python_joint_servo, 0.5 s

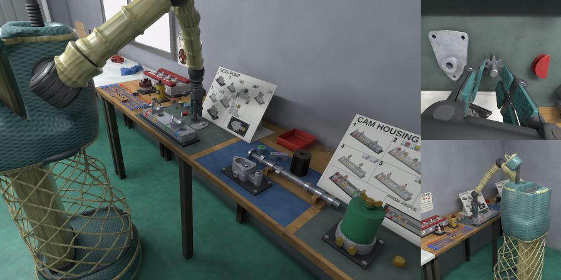R joints 129 5 30 106 -46 -37 61, 692 -4 51, 0 1 -100, 8 100 1, 30. Torso joints 653. Base. Camera 124 -1226 641, 41 76 -49, 89 -46 2
arm.servo_j([2.243, 0.089, 0.523, 1.850, -0.807, -0.639, 1.060])
arm.gripper.move(0.030)
torso.move(0.653)
base.move(0.000, 0.000, 0.000)

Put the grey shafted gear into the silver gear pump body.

arm.servo_j([2.243, 0.088, 0.524, 1.851, -0.808, -0.637, 1.062])
arm.gripper.move(0.000)
